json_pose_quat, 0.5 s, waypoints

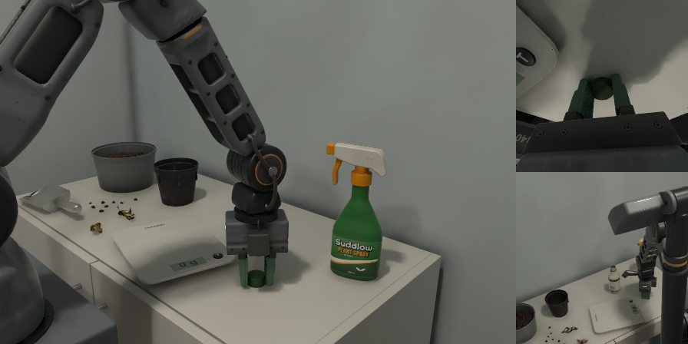R 431 -100 16, 0 0 -100, 75 -66 0, 30. Camera -62 -572 412, 69 66 -31, 69 -72 0
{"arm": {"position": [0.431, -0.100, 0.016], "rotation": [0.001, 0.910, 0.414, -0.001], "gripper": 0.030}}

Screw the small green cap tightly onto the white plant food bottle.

{"arm": {"position": [0.438, -0.094, 0.095], "rotation": [0.020, 0.882, 0.470, 0.016], "gripper": 0.000}}
